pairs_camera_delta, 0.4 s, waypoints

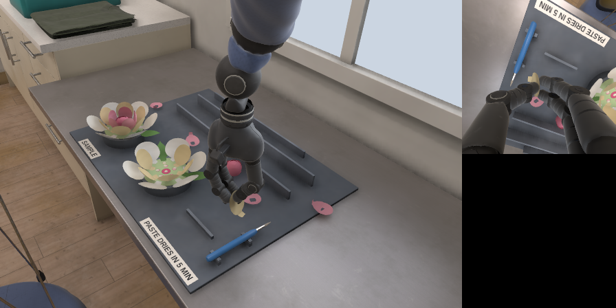R 6 80 792, -2 80 60, -86 -33 40, 0, tips 0 -11 177, 15 9 178, -15 7 179. Base. Camera 634, 3 -80 -60

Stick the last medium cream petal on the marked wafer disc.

position x=-31 y=-46 z=+11 rotation rx=-2.6 ry=+6.2 rz=+3.9 grip=+1 thumb thumb_x=+0 thumb_y=+3 thumb_z=-1 index index_x=+0 index_y=-3 index_z=-1 middle middle_x=+0 middle_y=-3 middle_z=-1 | base forward=+0 left=+0 turn_left=+0.0
